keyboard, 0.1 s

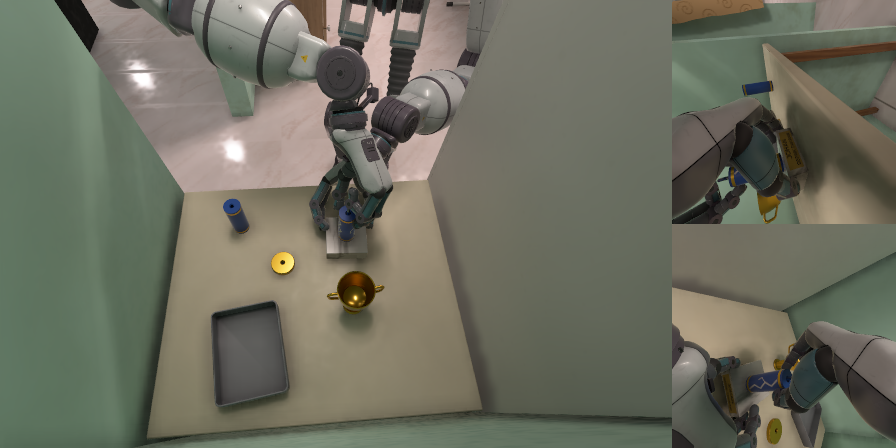R 37 598 343, -32 90 -29, 63 -3 -77, 19, tips 21 30 153, 23 84 154, 9 54 93. L 35 693 373, 4 48 -88, 100 -1 5, 81, tips 20 -8 153, 29 -112 155, 5 -106 154. Base. Camera 723, 1 88 47, 100 -2 0

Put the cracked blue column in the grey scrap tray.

R> f1 x17 thumb 0 -2 0 index 0 2 0 L> x15
